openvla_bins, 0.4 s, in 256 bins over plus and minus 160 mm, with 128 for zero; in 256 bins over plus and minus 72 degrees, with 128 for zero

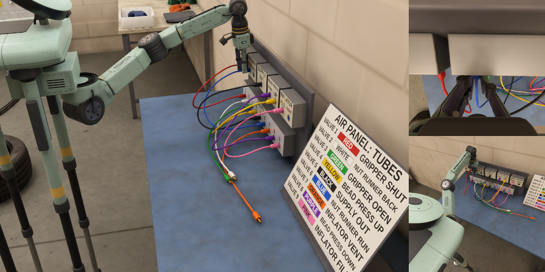R 159 -276 1690, 13 85 50, 19 48 -86, 14. Base. Camera 800, -4 -87 -49

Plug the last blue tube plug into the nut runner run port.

128 128 128 128 127 127 60 128 128 128
